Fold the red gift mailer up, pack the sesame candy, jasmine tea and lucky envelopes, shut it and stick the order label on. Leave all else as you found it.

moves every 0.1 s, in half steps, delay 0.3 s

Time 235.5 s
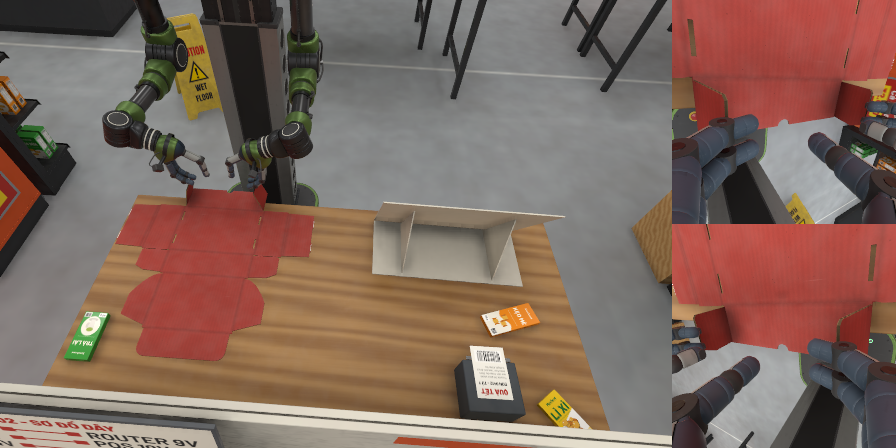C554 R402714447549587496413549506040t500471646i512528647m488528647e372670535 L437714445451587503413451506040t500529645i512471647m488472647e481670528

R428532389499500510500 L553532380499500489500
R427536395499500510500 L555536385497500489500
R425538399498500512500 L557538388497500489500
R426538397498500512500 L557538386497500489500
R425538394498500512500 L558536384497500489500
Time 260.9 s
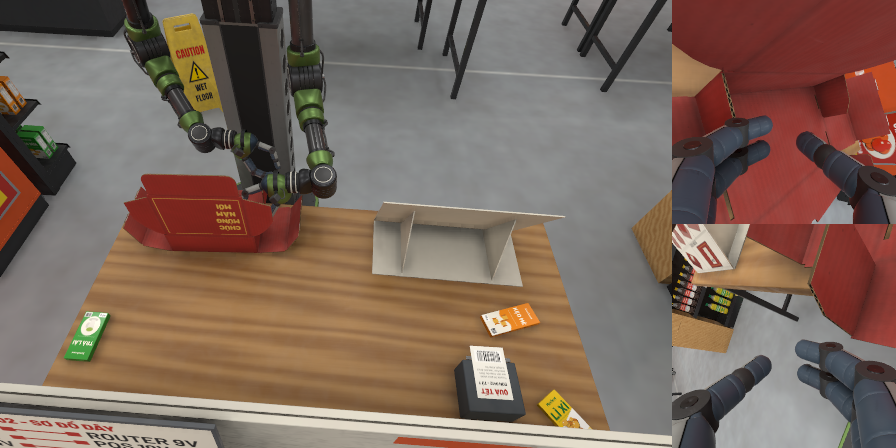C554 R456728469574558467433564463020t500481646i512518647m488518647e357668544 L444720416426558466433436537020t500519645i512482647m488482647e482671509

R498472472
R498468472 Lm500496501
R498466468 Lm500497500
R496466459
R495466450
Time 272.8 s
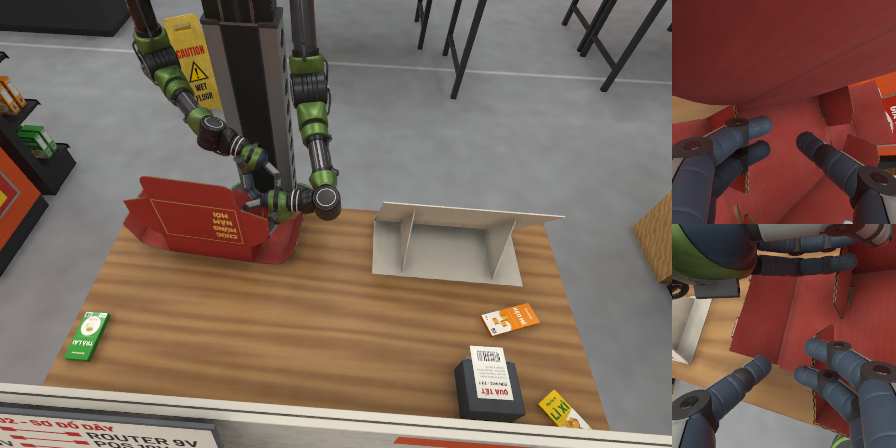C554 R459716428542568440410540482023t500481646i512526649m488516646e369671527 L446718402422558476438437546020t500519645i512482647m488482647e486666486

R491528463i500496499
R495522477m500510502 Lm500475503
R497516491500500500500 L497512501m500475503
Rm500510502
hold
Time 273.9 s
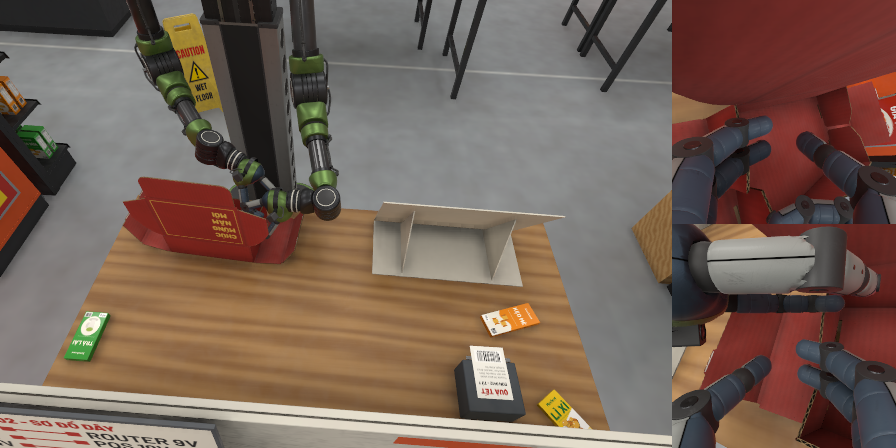C554 R456719419541564435409537479020t500481646i512518647m488518647e372671522 L446718402422558476438437546020t500519645i512482647m488482647e486666486

R502508507495484490500 L499518531536494499500
R503508505495486490500 L497518528538492499500m500481502
L498514518536492499500m500483502
L500510515534492500500m500485502
L500508515532494500500m500488502
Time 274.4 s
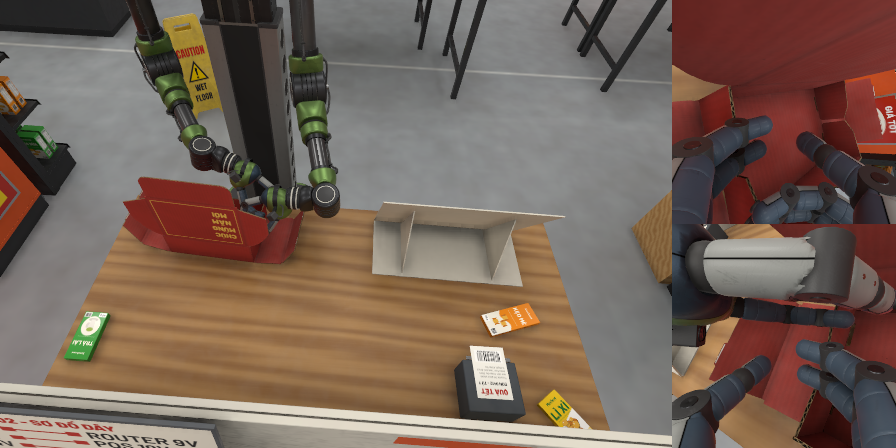C554 R457718419552558438415541468020t500481646i512518647m488518647e373671521 L445718407423561482437432538022t500519645i512482647m488478647e485667489

R499510504 L500508515530494499500m500490502
L500510513528494498500m500494502
L500514515526494498500m500497501
L501518517521496498500i500499500m500499501
L500518519516496501500m500499500
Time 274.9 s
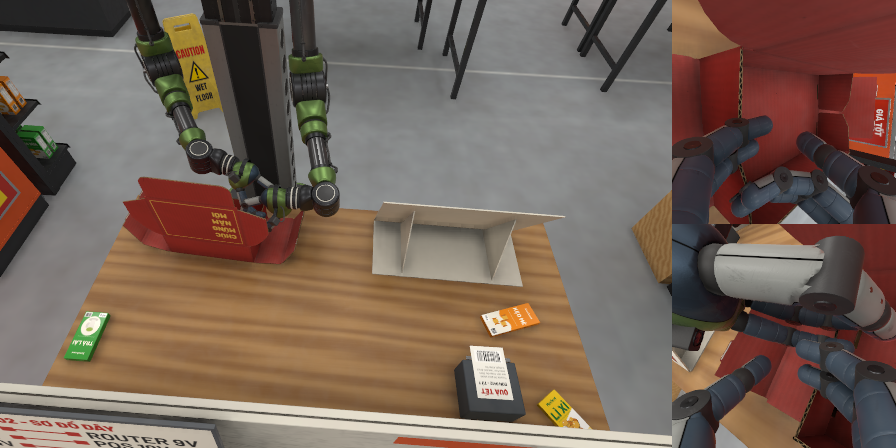C554 R457718419556555439418543463020t500481646i512518647m488518647e373671521 L446720410424565493435426517025t500519645i512482647m488471649e485667490

Rm500510503 L498518518m500498500
L498516514i500495501
Lm500493501
Rm500509502 L497514510i500494501m500492502
Li500493502m500491503
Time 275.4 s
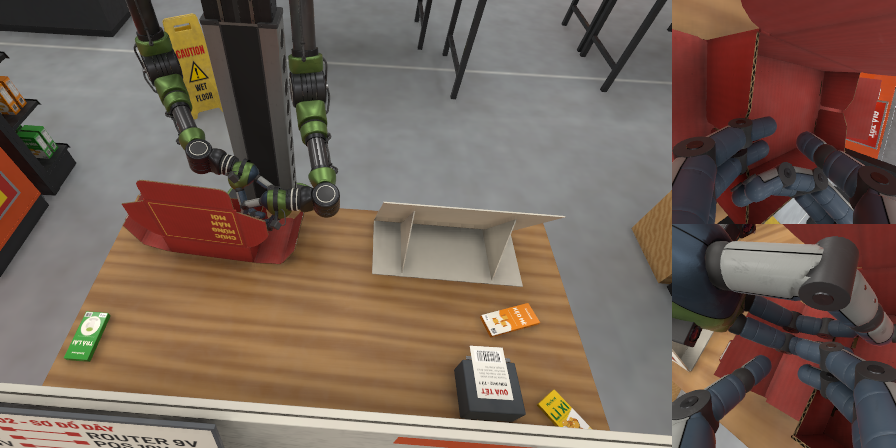C554 R457718420556556439417543464021t500481646i512518647m488519647e373671521 L446721411425566498434425508018t500519645i512485646m488483647e485667490

Rm500508502 L497512510504500501500i500492502m500490503
Li500491502m500489503
Li500491503
R501504503t500494500i500506500m500514502 Li500490503m500488503
R502492507m500515502 Li500490503
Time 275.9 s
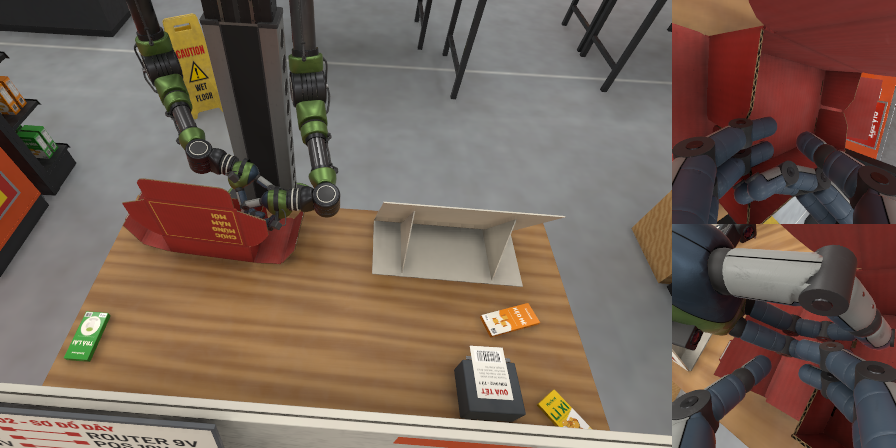C554 R457718420556556439417543464021t500481646i512518647m488519647e373671521 L446721411425566498434425507017t500519645i512485645m488485646e485667490

R498474514m500516501 Li500489503m500487503
R490456524m500514501 L497512510
R463456537504504499500m500507500 L496512511i500489503m500486503
R425474545511510499500m500495499 Li500489502m500485503
R387492544517516499500m500491499 Li500489502
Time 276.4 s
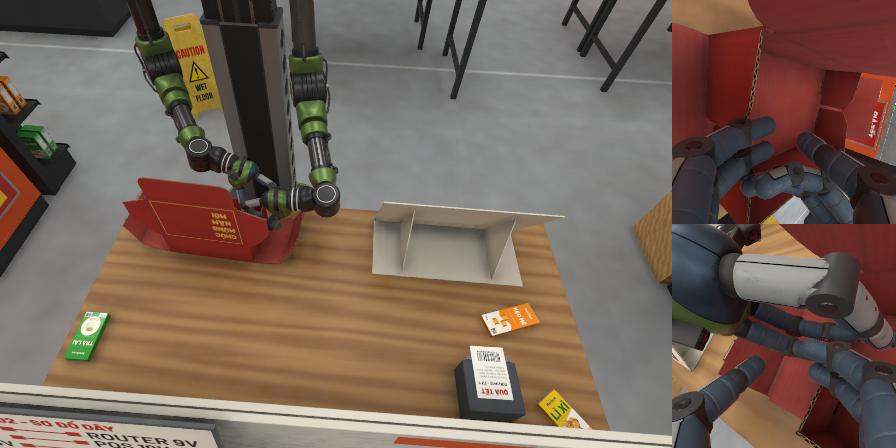C554 R457715421556556439418543464036t500475646i512524647m488532648e372671523 L446721411425566498434425507017t500519645i512484646m488485646e485667491

R364502530521516498500m500491499 Li500489502m500484503
R357502515525514502500 Li500489502
R353500499526512504500 Li500489502m500483503
R352496491530510505500
R352492484530510505500 Lm500483503
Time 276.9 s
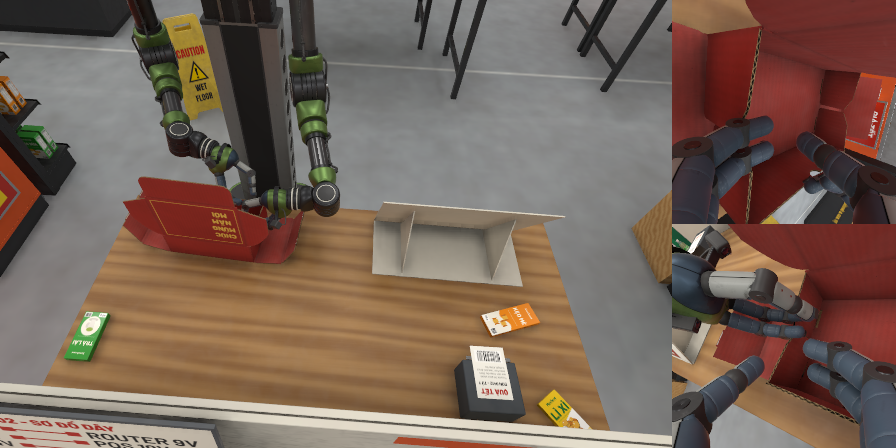C554 R436712428552562441415547475033t500475646i512524647m488525647e367670537 L446721412425566498434425507018t500519645i512482647m488484646e485667491

R350486484530508505500 Lm500482503
R349482486530510505500
R350478490530510505500
R351478494530512505500 Lm500482503
R349476498528512503500 Lm500481503
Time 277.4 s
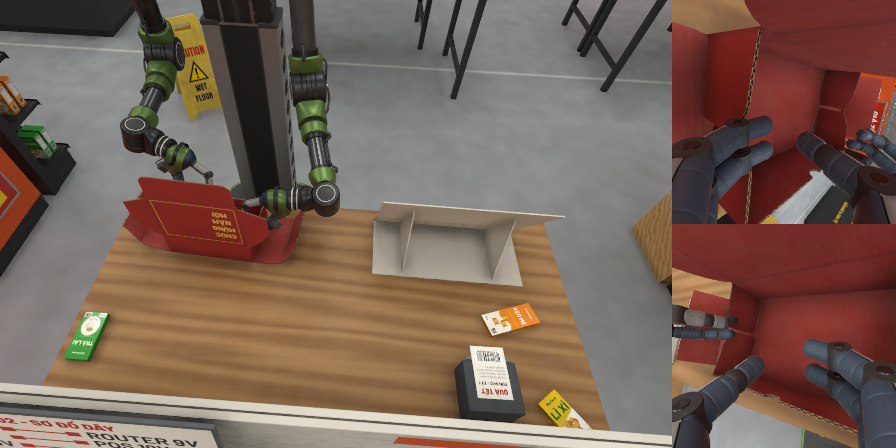C554 R406711425547574451413548490032t500475646i512524647m488524647e371670536 L446721412425566498434425507019t500519645i512482647m488484646e485667491

R349478500527514502500
R350490503527514502500
R352508503527516502500
R360534506528516505500 Lm500480502
R373562510528514505500
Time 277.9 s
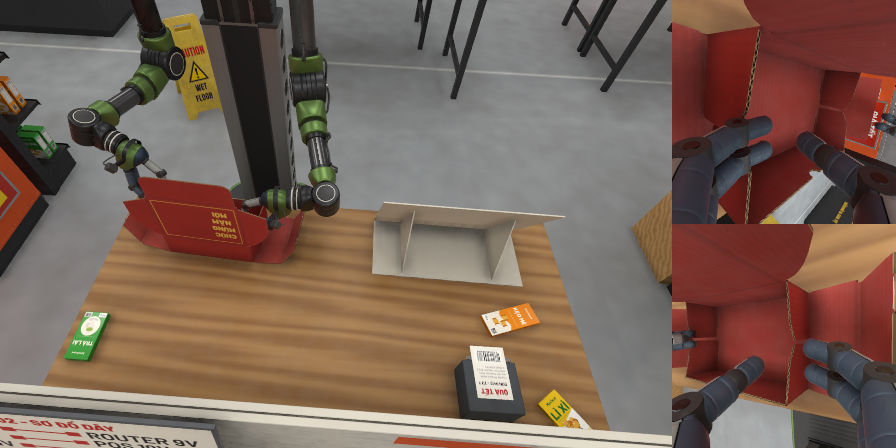C554 R376707425542583462412547506032t500475646i512524647m488524647e371671527 L446721412425566498434425507019t500519645i512482647m488484646e485667491

R402566511525510506500 Lm500480503
R441548508
R472522504 Lm500480504
hold
hold
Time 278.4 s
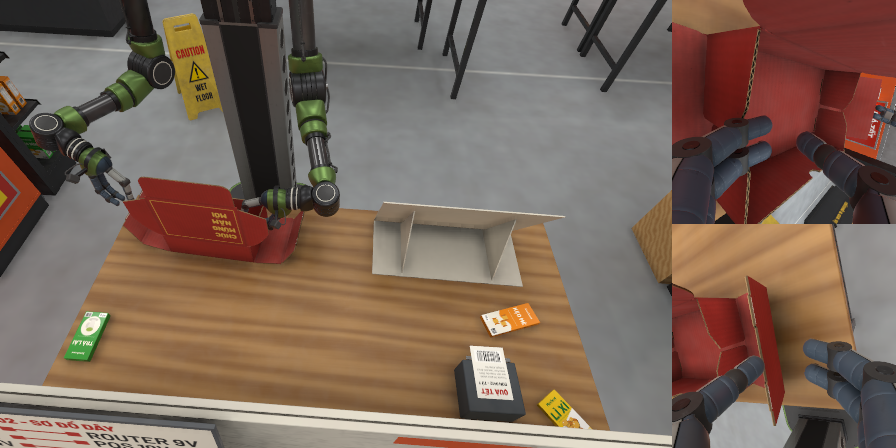C554 R354716426538589473412544521032t500475646i512524647m488524647e366671518 L446721412425566498434425507020t500519645i512482647m488483646e485667491

hold
hold
Li500491502
hold
R502500501
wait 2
R504530499497500495500 Lm500480504
R505558497497498491500
R507578498 Li500492502m500481504
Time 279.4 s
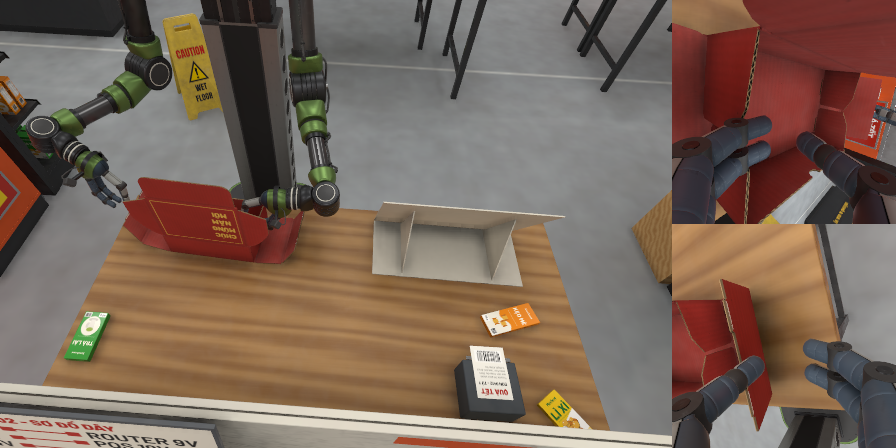C554 R352718426536590475412542522032t500475646i512524647m488524647e364670516 L446721411425566498434425507020t500519645i512482647m488482646e485667491

R509576499
R521554498
R537528497
R548508494
R552496494498500499500 Lm500481503
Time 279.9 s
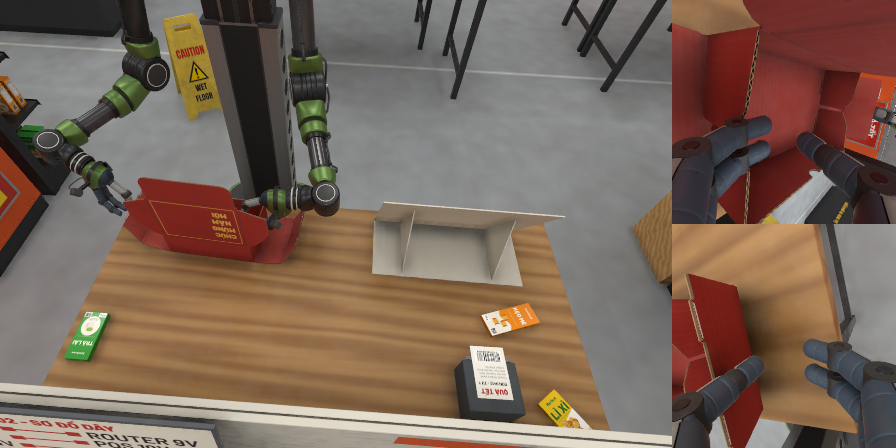C554 R353729426540588474414546521032t500475646i512524647m488524647e363670514 L446721411425566498434425507020t500519645i512482647m488482647e485667491

R555482492498500493500
R557470493495498488500
R555462492495498484500
R552462494493498483500t500499500
R550466495493498481500 Li500492502
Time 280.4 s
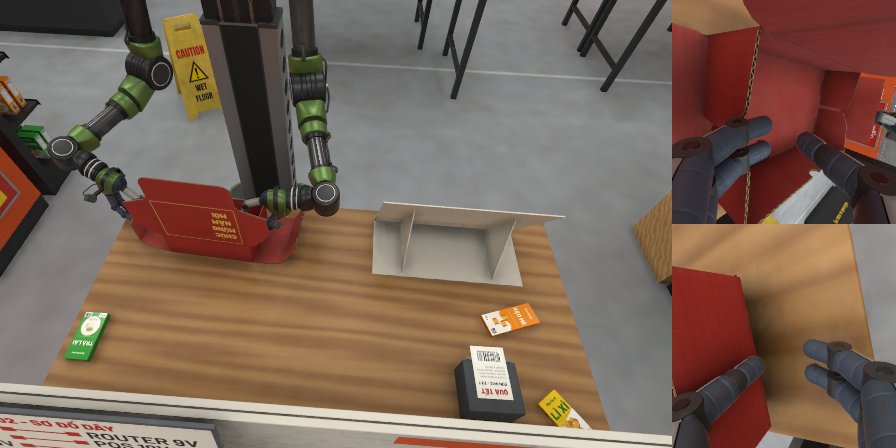C554 R362730425542587474414547521032t500475646i512524647m488524647e365670516 L446721412425566498434425507020t500519645i512482647m488482647e485667491

R551472493493496481500
R551478493495494482500t500496501 Lm500481502
R551482491495494482500
R551488491495492482500t500496501
R552492489495490484500
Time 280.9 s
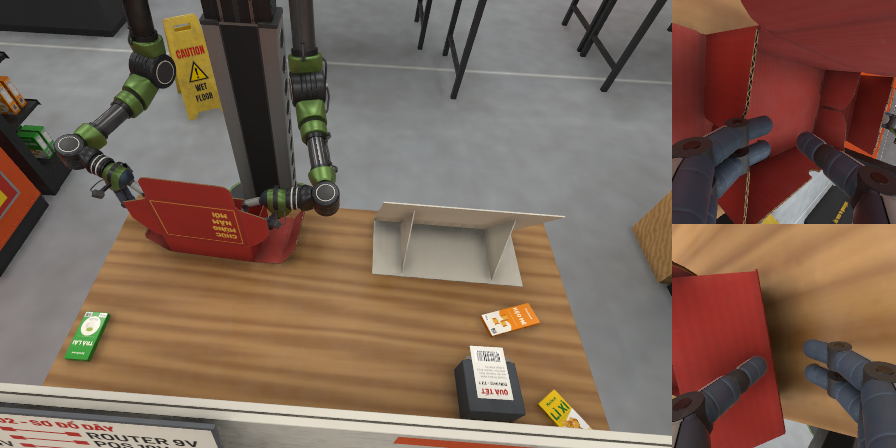C554 R371723423551581471420557518030t500477645i512524647m488524647e367671518 L446721412425566498434425507020t500519645i512482647m488482647e485667491

R552496489495488488500 Lm500481503
R547498490496488492500t500498500
R535500494
hold
R509500499500498500500
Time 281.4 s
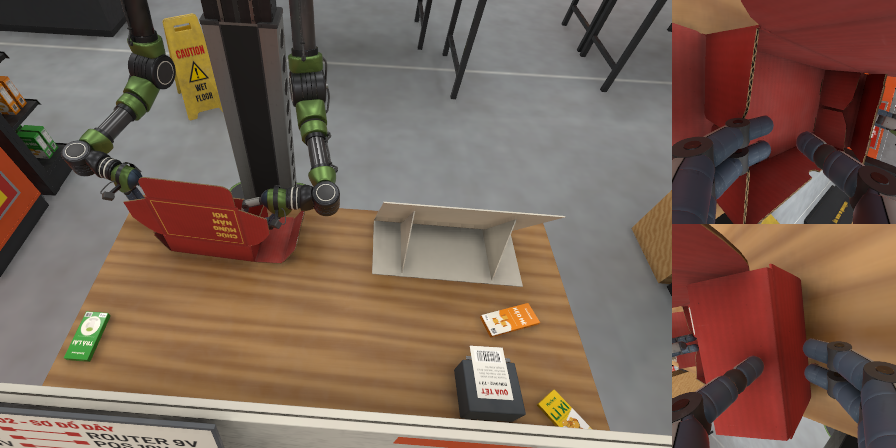C554 R383721421562573472426567510033t500474646i512524647m488524647e366670515 L446721412425566498434425507019t500519645i512483647m488482647e485667491

Li500490502
Rt500500501
Rt500501501
R508502501499498502500t500501500 L498514508
R523502499501492504500t500501500 L499510508499502502500
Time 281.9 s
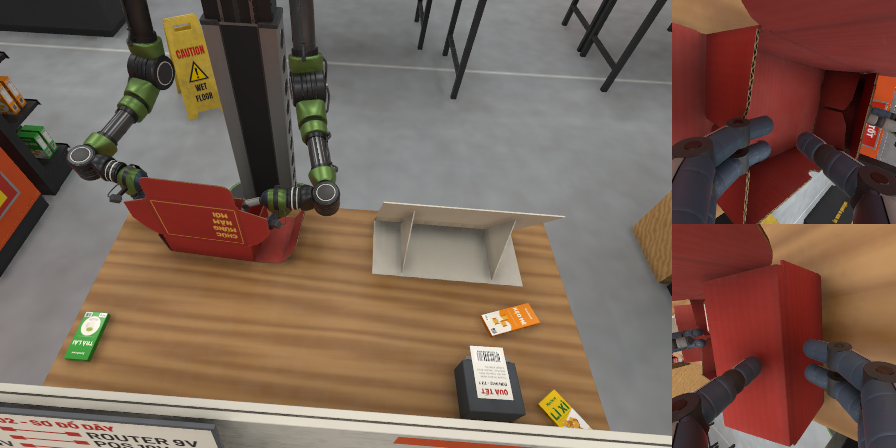C554 R386721421564572474427568508034t500473645i512524647m488524647e366670515 L446721412425566498434425506019t500519645i512483647m488482647e485667491

R536506499501488509500t500501500 L501508511497502501500
R535508501504486514500t500501500 L501506511
R530512503506488521500 L499506508499500502500m500482503
R520516504508494528500 Lm500483503
R514522502510500535500 Lm500484503
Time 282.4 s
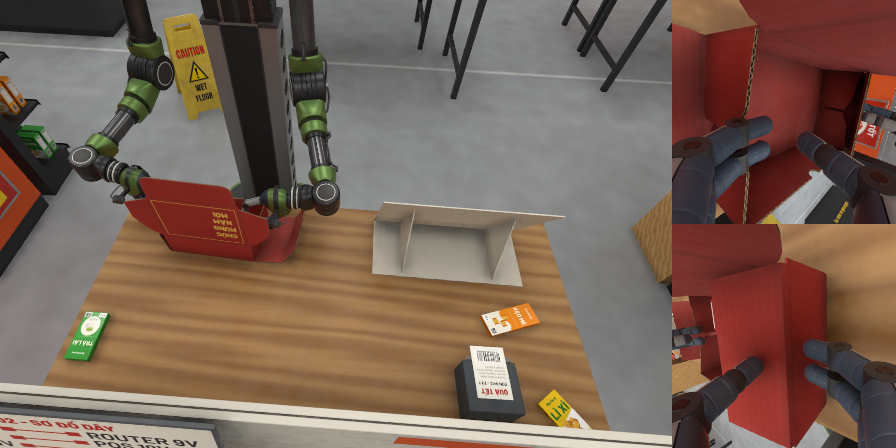C554 R388721420564573476425566506033t500474646i512524647m488524647e367670514 L446721412425566498434425507020t500519645i512482647m488481647e485667492

R513528500511504539500t500501500 Lm500485503
R511534497510504541500t500501499 Li500495501m500486502
R511536497509504543500 Lm500487502
R509538497509504543500 Li500497501
R509536499511504543500t500502500 Lm500488502
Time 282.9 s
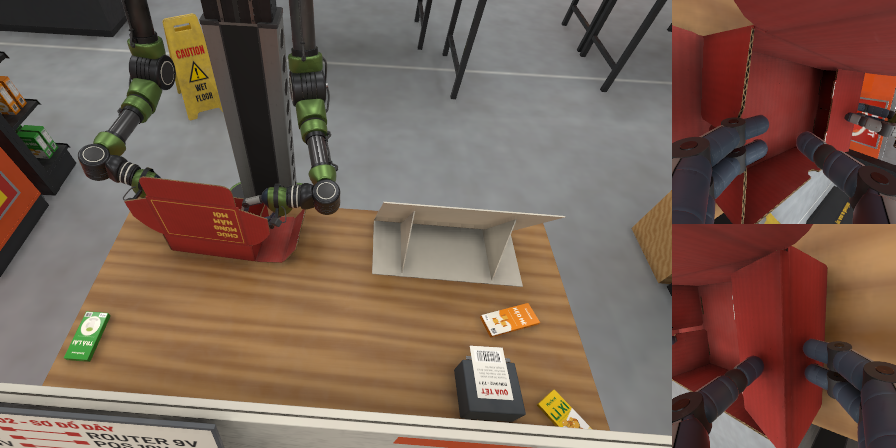C554 R393725421547587483413549506033t500474646i512524647m488524647e368670514 L446720413425566497434425508023t500519645i512479647m488479648e485667492

R507528498507504536500 Li500498501m500488502
R504518499505504525500t500503500 Li500498501m500489502
Li500499500
Lm500489502
Li500499500
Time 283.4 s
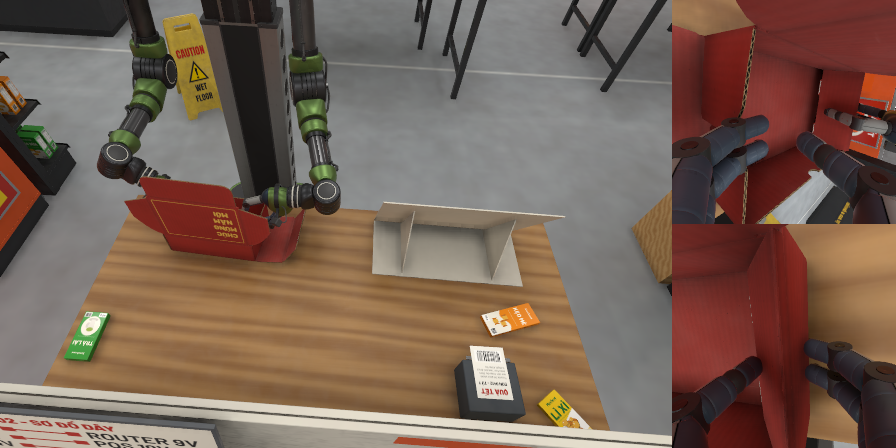C554 R394732420523597488404524511033t500474645i512525647m488524647e370670514 L447720413425566498434425508022t500519645i512479648m488480647e485668492

Lm500489502
hold
R497502501t500501500i500494500m500494500
R493508502500500506500t500499500 L498508506i500498500m500489502
R489514501501500511500t500501500i500499500m500499500
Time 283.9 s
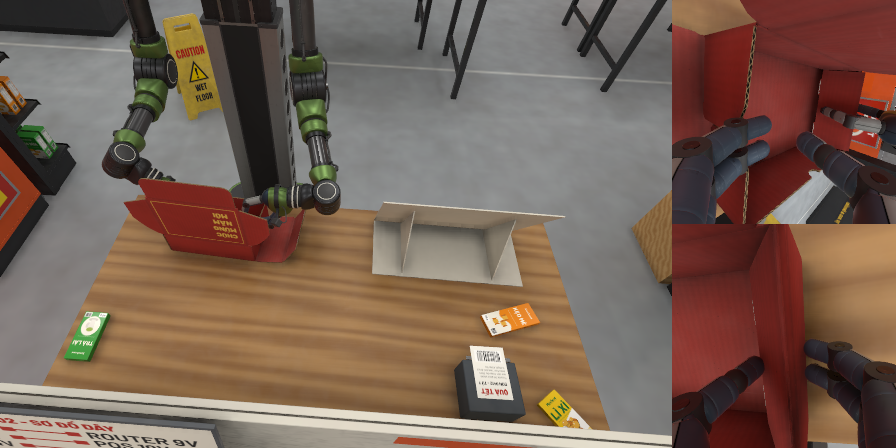C554 R394733420517598489403519512032t500475645i512525647m488524647e370670514 L446720413425566498434425508020t500519645i512481647m488481647e485667492

R487514502t500511497i500494498m500494498 Lm500490501
R487510502t500521493i500487495m500487495 Lm500490502
R487506502t500527489i500482493m500482493
R489504503t500522490 Li500497501
Rt500523490i500485494m500484494
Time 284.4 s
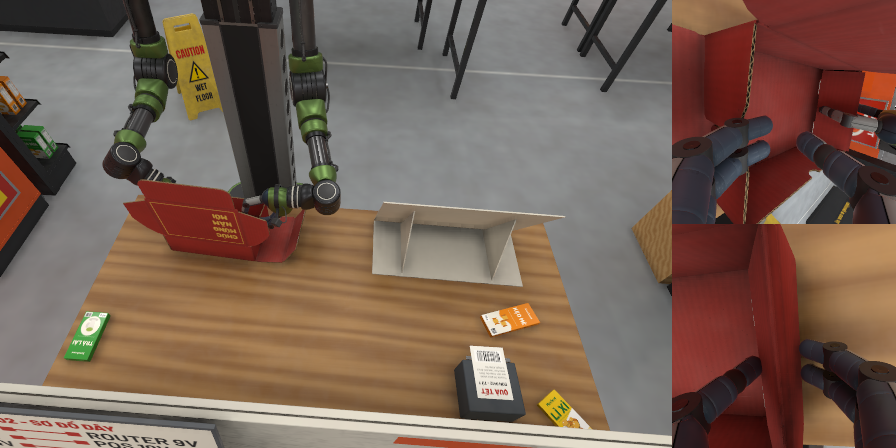C554 R393734420514598489402515512028t500475645i512520647m488520647e370670514 L446720413425566498434425508020t500519645i512482646m488482647e485667492

Ri500487495m500487495
R497496501500500500500i500488496m500488496 Li500496501
hold
hold
Li500496502
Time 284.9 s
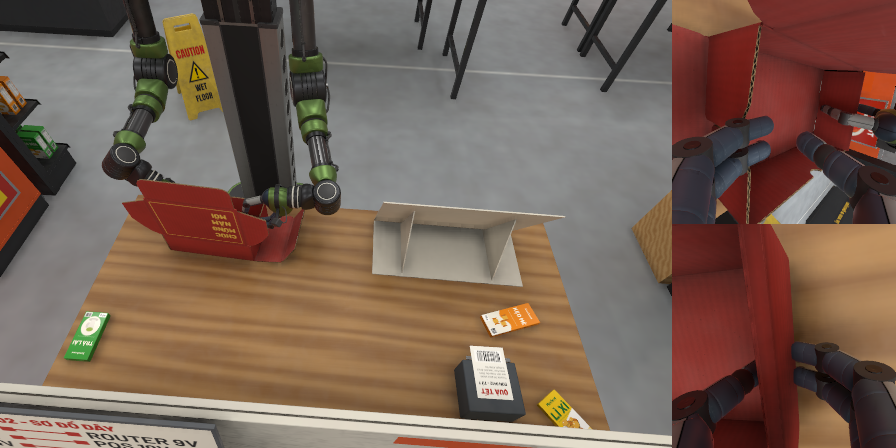C554 R391735421513599489402514512013t500482644i512513644m488513644e370670514 L447720413425566498434425508019t500519645i512483646m488482646e485668493

hold
Li500495502
hold
Li500495501
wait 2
R495498503499500491500t500518492i500492497m500491497
R492500506499500477500t500516493i500493498m500493498 Lm500490503
R489500507498498466500t500514495i500495499m500495499
R489500507496498459500t500513495i500496499m500496499
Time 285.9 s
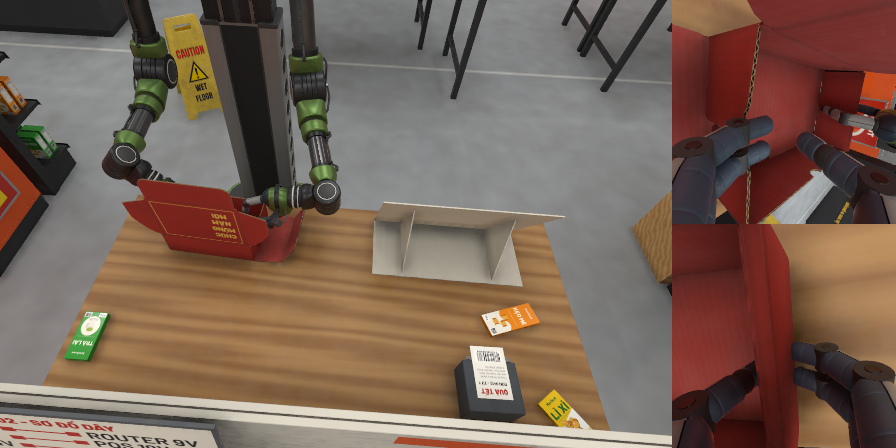C554 R391735421513599489402514512013t500482644i512513644m488513644e370670514 L447720413425566498434425508020t500519645i512483647m488482647e485668493

R491500503495498456500t500513495 Li500494500
R492502504494498454500t500513495i500497500m500497500 Lm500490502
R493502502493496456500t500512495i500498500 Li500494501
R493502502492496458500m500498500
R493502502494498467500
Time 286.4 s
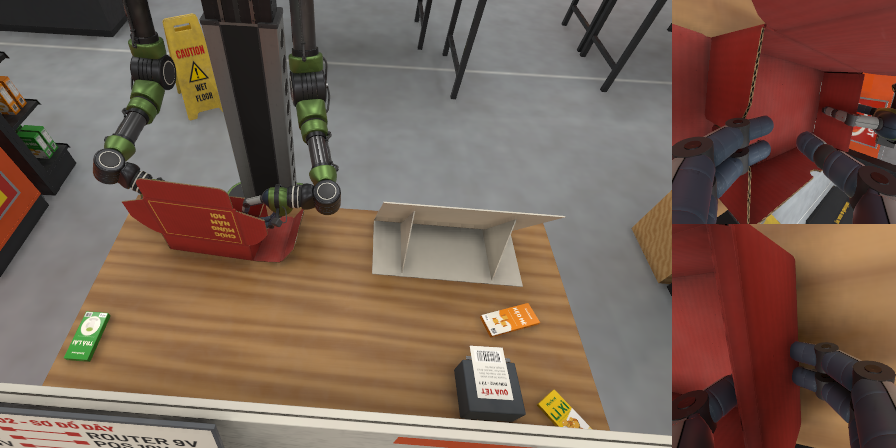C554 R390735421534593488407536511015t500481644i512513644m488513644e369670513 L447720413425566498434425508019t500519645i512483646m488482647e485668493

hold
R497500501t500513495i500497500
Rm500497500 Li500494502
Ri500498500 Lm500490501
hold
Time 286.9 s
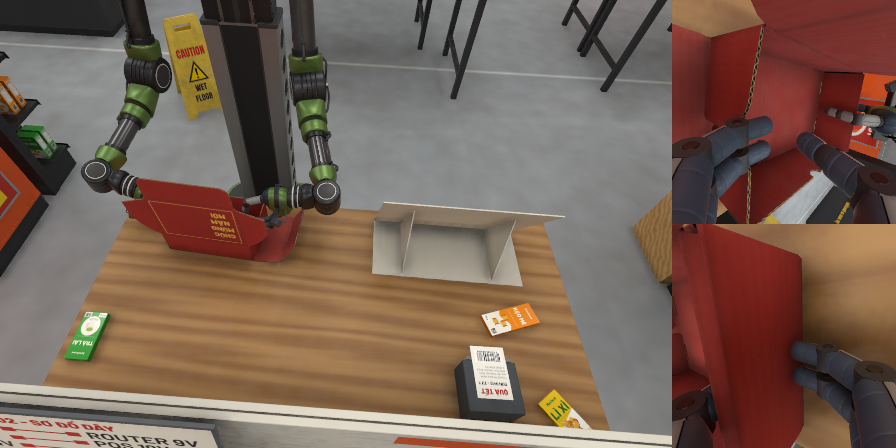C554 R390736422554583486417556508018t500479645i512514644m488514645e366669509 L447720413425566498434425508020t500519645i512482646m488482647e485668493

Rt500517493i500495499m500494499
R499510502t500524488i500489496m500488496 Lm500491502
R499520502t500525487i500488496
R499528502t500526487i500487496m500487495
R501530503i500489497m500488496 Li500494502
R502530501t500522490i500488496m500488496
Lm500492502
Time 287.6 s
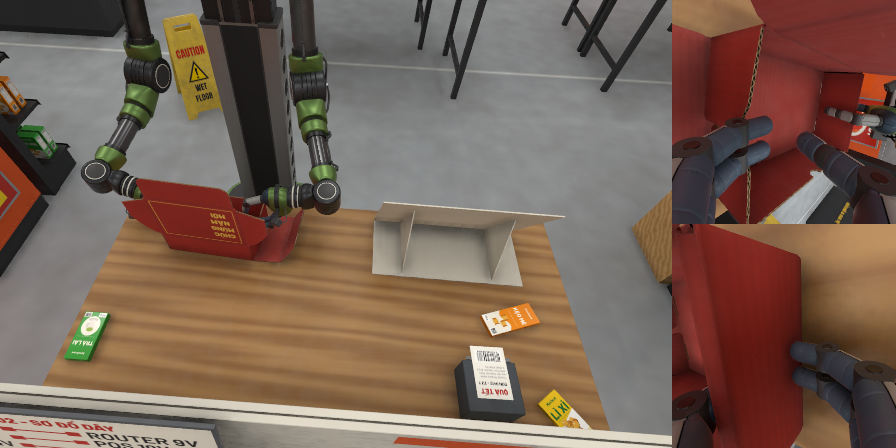C554 R389736422554583486417556508013t500482644i512512643m488512643e366669509 L446720413425566497434425508020t500519645i512482647m488481647e485667492

R504526501
hold
Lm500493502
Li500496501
R505524504501500496500t500518494i500494499m500494499
R505524506503502499500t500515495i500496500m500496500
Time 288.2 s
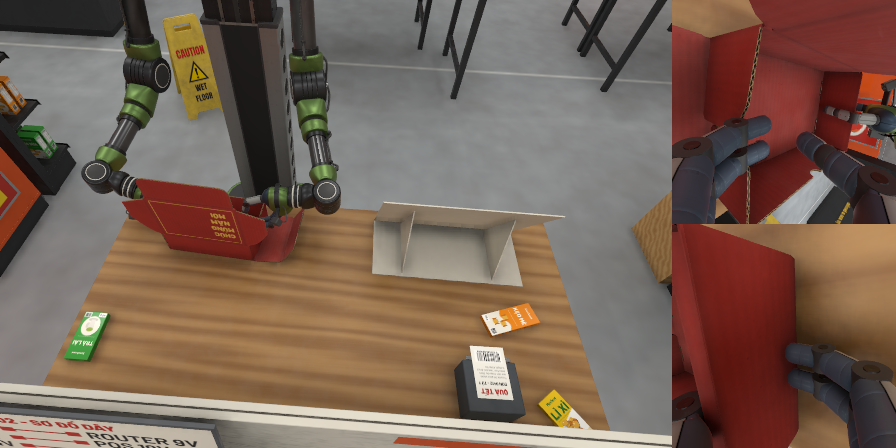C554 R389737422553583485417555508010t500483643i512510642m488510642e366669508 L447720413425566497434425509021t500519645i512481647m488481647e485667492

R504520508502502501500t500512497i500498501m500498501 Li500496500
R504514508501502503500t500511497i500499501m500499501
R504512508502500501500t500510497i500500501m500499501 Lm500493501
R502510507500500494500t500509498i500500501m500499501
R502516507499498489500t500508499m500500501
R500524506t500507499 Lm500492502
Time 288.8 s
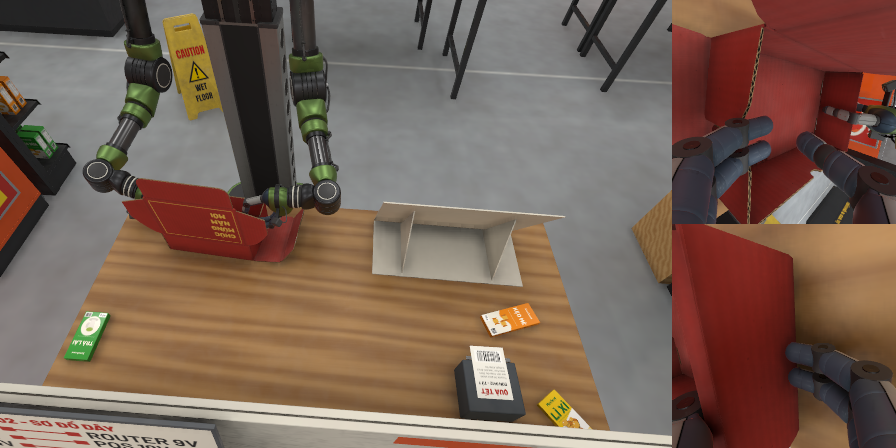C554 R389737422551585485415553509010t500483643i512510643m488510643e366670510 L447720413425566498434425508019t500519645i512483646m488482647e485668492

R500530506 Li500494502
R500536506501500498500i500499500
R502538507502500501500m500499500 Lm500492502
R502538507503500505500
R502536507503500505500t500510498
